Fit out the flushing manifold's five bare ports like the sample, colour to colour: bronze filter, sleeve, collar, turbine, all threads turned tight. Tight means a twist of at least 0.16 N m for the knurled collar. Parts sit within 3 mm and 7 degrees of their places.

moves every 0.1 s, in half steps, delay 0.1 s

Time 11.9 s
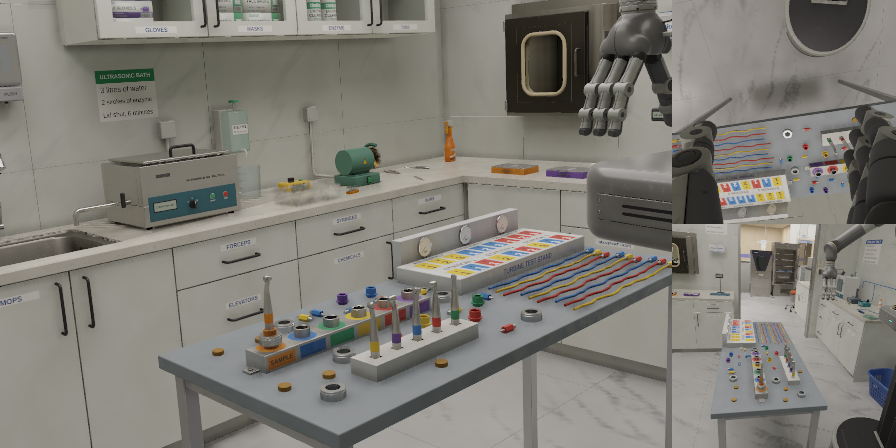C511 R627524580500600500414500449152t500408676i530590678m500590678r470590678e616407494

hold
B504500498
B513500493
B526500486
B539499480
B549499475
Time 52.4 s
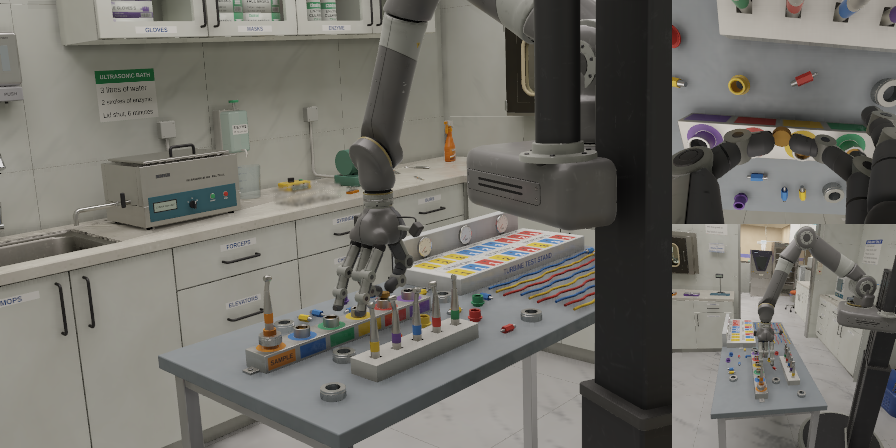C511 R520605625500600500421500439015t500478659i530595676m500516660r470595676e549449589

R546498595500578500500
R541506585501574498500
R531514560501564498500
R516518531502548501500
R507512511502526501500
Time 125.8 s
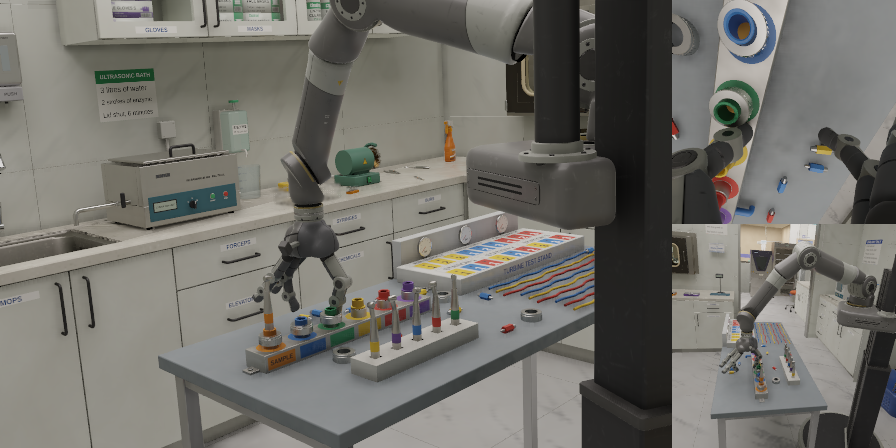C511 R485611622500600500416500555079t500449676i530623659m500552678r470624657e516464567

R501500445t500494500
R481500446
R472500454
R480500474t500501500
R496500494t500503500
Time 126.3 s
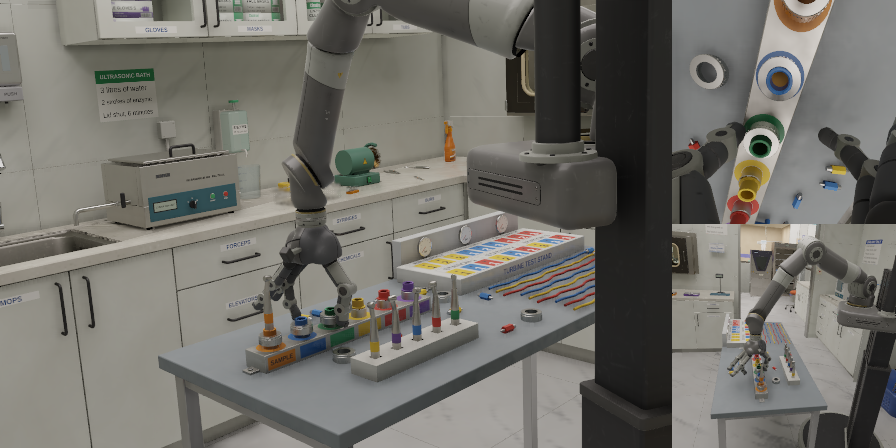C511 R482611609500600500416500555086t500442676i530623659m500552678r470624657e513461560

hold
R502500501t500503500
hold
hold
hold
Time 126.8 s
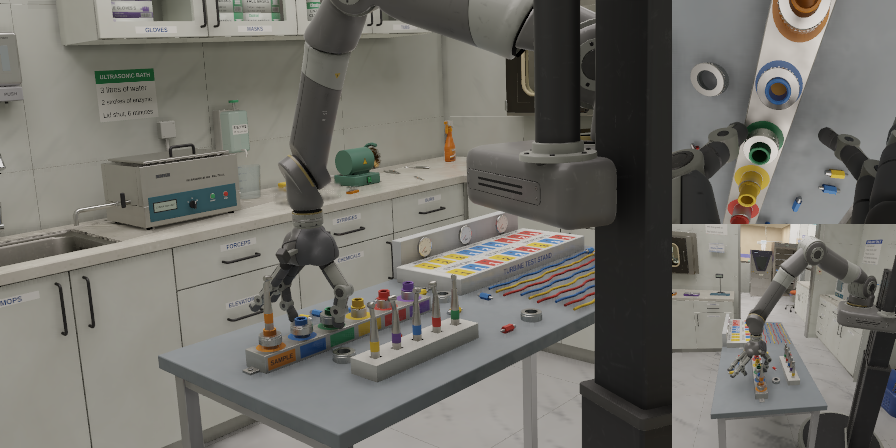C511 R482611609500600500416500555083t500445676i530623659m500552678r470624657e513461560

R500500500
hold
hold
R517498493500492500500t500508500i500502498m500492500
R534496489500482500500t500512500m500488500
R536496496500466500500t500512500m500488500
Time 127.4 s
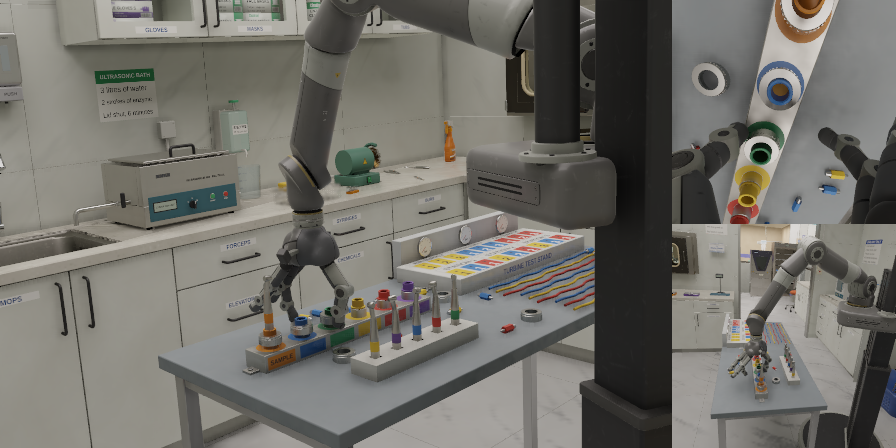C511 R485611608500600500414500551077t500448676i530622659m500548678r470624657e515459561

R528498504500450500500t500512500m500488500
R519500507500438500500t500512500m500488500
R512500507498436499500t500512500m500488500
R504498506498446499500t500512500m500489500e512498515
R499498504500462500500t500505500m500495500
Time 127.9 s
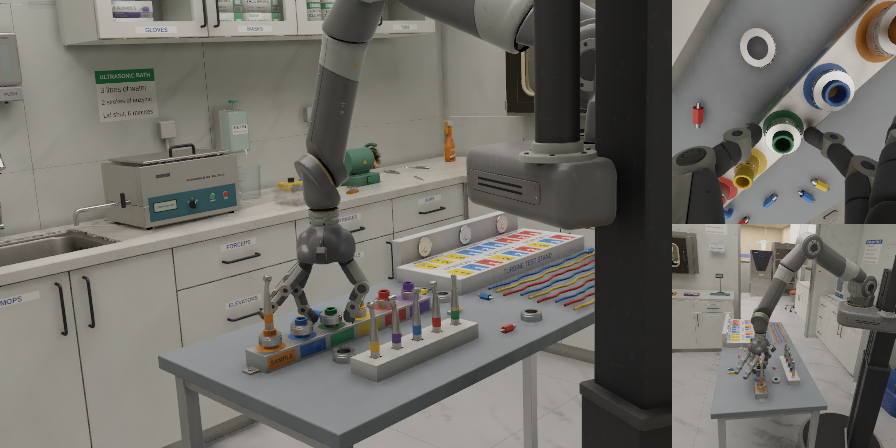C511 R491610609500600500400500502042t500465676i530622660m500531678r470624657e521456569

R498500499500480500500t500505500m500501500
R498500499500500500500t500505499i500502498m500492498r500499501
R500500500500542500500t500510497i500498501m500483495r500493506
R498500499500580500500t500514495i500495504m500476491
R500500500500596500500t500514495i500493506m500477492r500492506
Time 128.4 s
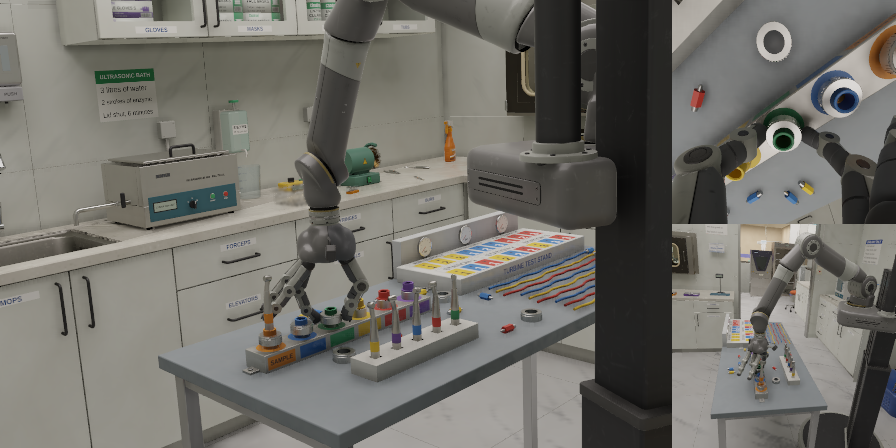C511 R490610609500600500401500511036t500469676i530618663m500528678r470621660e519457566

R500498500500598500500t500516495i500494504m500477492r500492506
R500498500500598500500i500496503r500492506
R500498500500596500500i500496503r500492505
R502498501501596498500i500494503r500492505
R502498501501596498500i500498502r500492505e470520455
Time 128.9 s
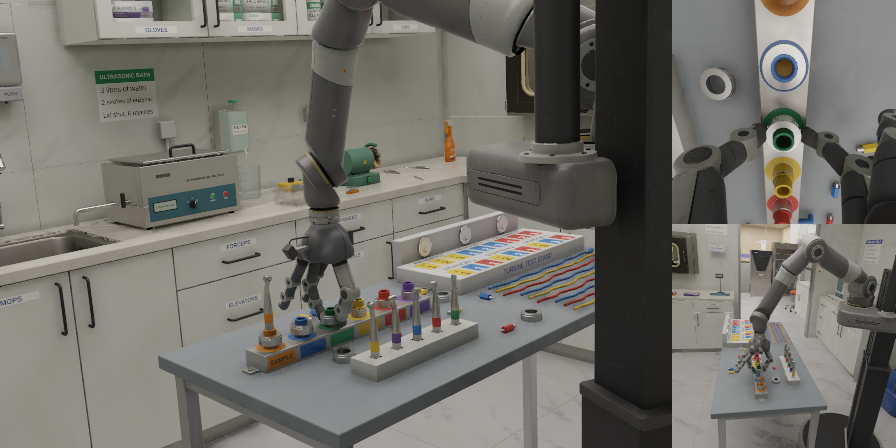C511 R491610609500600500450500587035t500469676i530610669m500527678r470609669e512460557

R502498501500596500500i500499501r500492505
R502498501500590500500i500495503r500492505
R502498501500556500500i500496502r500494503
R500498500502518501500i500498501
Ri500499501
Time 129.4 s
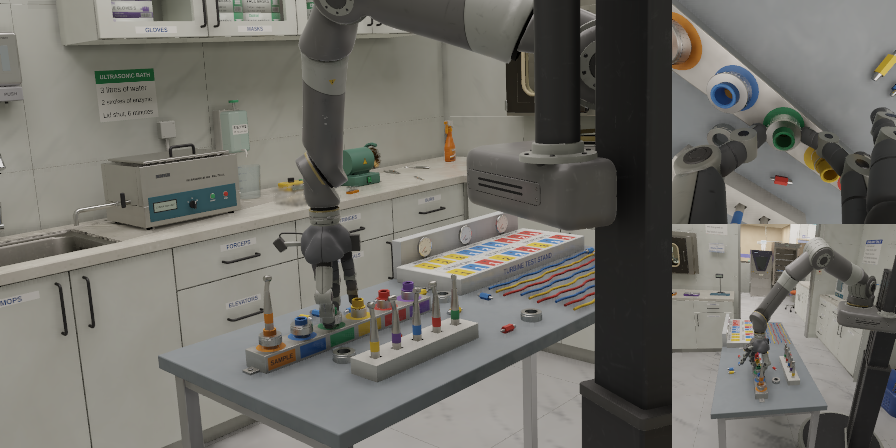C511 R491610609500600500519500598035t500469676i530603673m500527678r470598675e508464550

R500498500i500497501r500498500
Ri500498501r500498501
Ri500501499r500498501
Ri500498501
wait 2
Rt500508498i500501500m500488497
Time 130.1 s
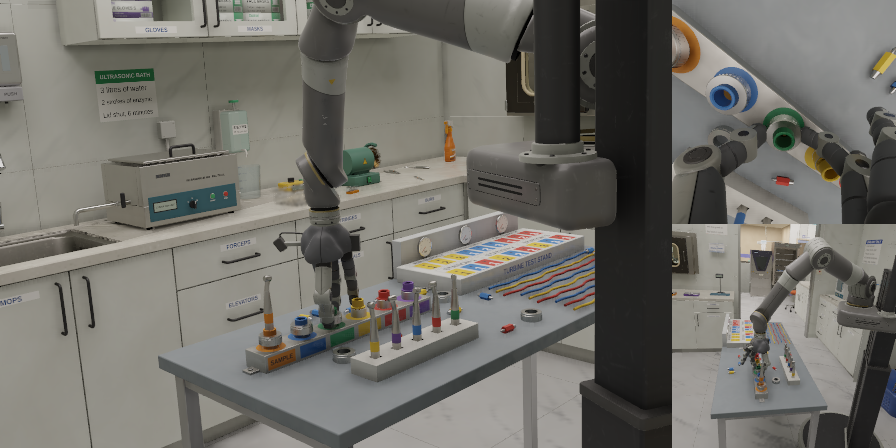C511 R491610609500600500518500598035t500469676i530599675m500527678r470595676e508464550

R499498502500500500500t500499500i500503499m500499500
Rt500498500i500502499m500501500
R502498501500492500500t500498500m500503500
R502498501500456500500t500497500m500504500
R500500500500416500500t500495500i500507496m500506500r500509496e519484530
R500500500498398499500t500495500i500513492r500517491
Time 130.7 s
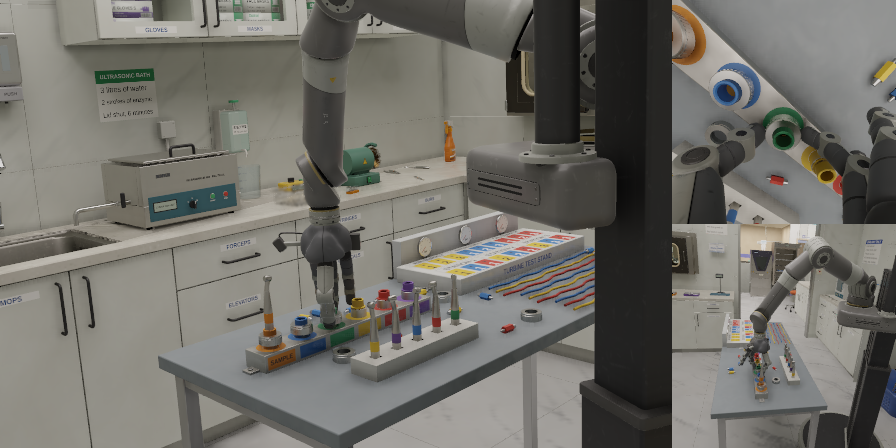C511 R491610609500600500494500600042t500466676i530602674m500531678r470595676e510461553

R501500498498402499500t500497500i500512492r500518489
R498498499500440500500t500499500i500508494r500514491
R500500500500480500500i500507494r500511491
Rt500501500i500509492r500511491
Ri500509492r500505495
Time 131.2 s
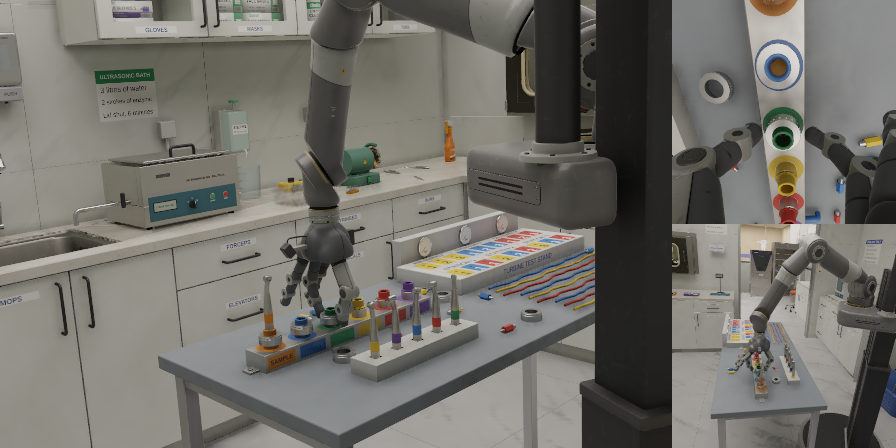C511 R491610609500600500440500580050t500462676i530616664m500535678r470618663e514459559

Rr500505496
Ri500504497r500505496
R501500498
Rr500504496
Rr500503497
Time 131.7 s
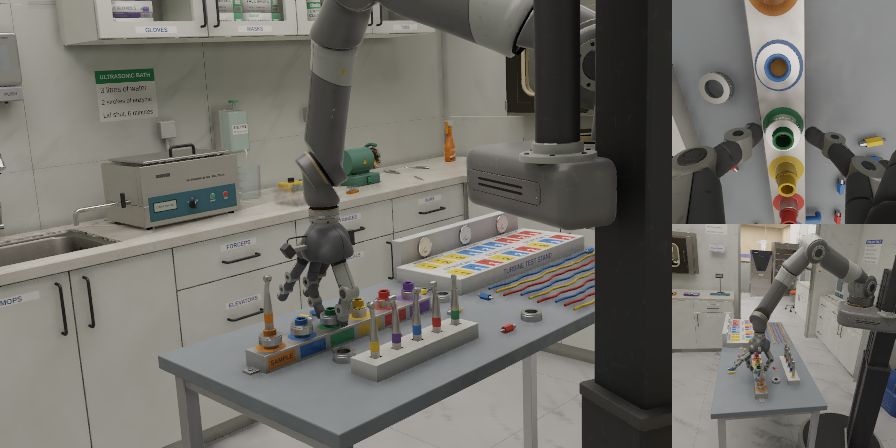C511 R491610609500600500441500581049t500463676i530625656m500535678r470622660e514459559

R500500500r500503497
Rr500505496
hold
Rt500509500m500494500r500503497
Rt500510500
R500500500500502500500t500505500
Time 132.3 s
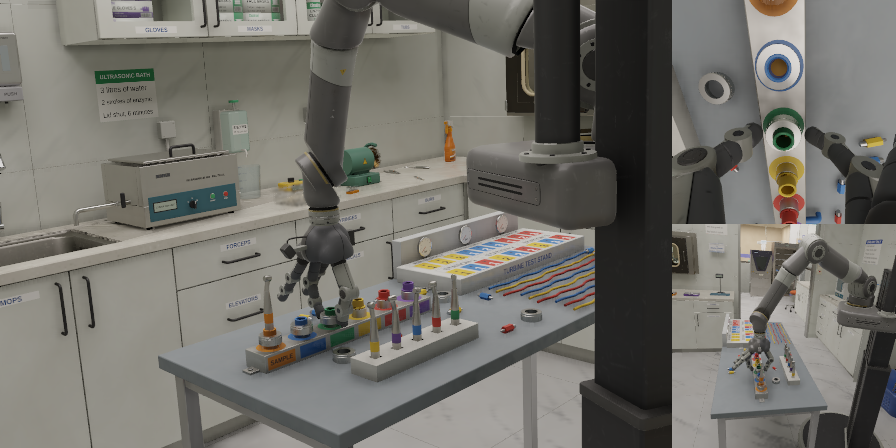C511 R491610609500600500441500581043t500466676i530625657m500533678r470625657e514459559

R500500500500504500500t500499500m500494500
R499500502500528500500t500505498m500493498r500499501
R502500501500570500500t500513496i500496503m500482494r500494505
R503500499500598500500t500521493i500493506m500473490r500493506e471520457
R501500498500606500500t500522493i500493506m500471489r500492506
